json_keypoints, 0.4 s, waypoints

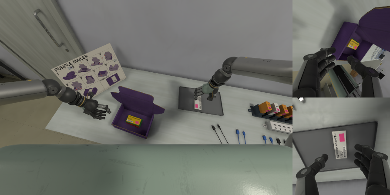R 528 -398 97, 1 3 -100, 22 97 3, 70, tips 0 -44 145, 23 43 147, 0 43 147, -23 43 147. L 391 251 134, -8 -58 -81, 16 -81 56, 30, tips 0 25 145, 23 -23 147, 0 -23 147, -23 -23 146. Base. Head 0 60. Camera 122 0 802, 50 0 -87, 0 -100 0
{"right": {"points": [526.9, -401.4, 216.6, 518.0, -441.3, 95.2, 537.7, -353.9, 98.1], "thumb": [0.0, -44.4, 144.9], "index": [23.0, 42.6, 146.7], "middle": [0.0, 42.9, 146.6], "ring": [-23.0, 42.6, 146.6]}, "left": {"points": [401.2, 320.7, 231.3, 395.2, 231.2, 147.8, 387.5, 271.6, 119.9], "thumb": [0.0, 24.6, 144.9], "index": [23.0, -23.1, 146.5], "middle": [0.0, -22.8, 146.7], "ring": [-23.0, -23.1, 146.4]}, "base": [0.0, 0.0, 0.000], "head": [0.000, 1.048]}

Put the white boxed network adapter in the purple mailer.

{"right": {"points": [527.5, -402.6, 147.5, 519.3, -438.5, 26.2, 537.3, -359.0, 28.9], "thumb": [0.0, -40.4, 144.9], "index": [23.0, 39.5, 146.7], "middle": [0.0, 39.9, 146.6], "ring": [-23.0, 39.5, 146.6]}, "left": {"points": [401.4, 320.9, 231.1, 395.4, 231.2, 147.8, 387.7, 271.8, 119.7], "thumb": [0.0, 25.0, 144.8], "index": [23.0, -23.2, 146.5], "middle": [0.0, -23.3, 146.6], "ring": [-23.0, -23.2, 146.4]}, "base": [0.1, -0.1, 0.000], "head": [0.003, 1.046]}
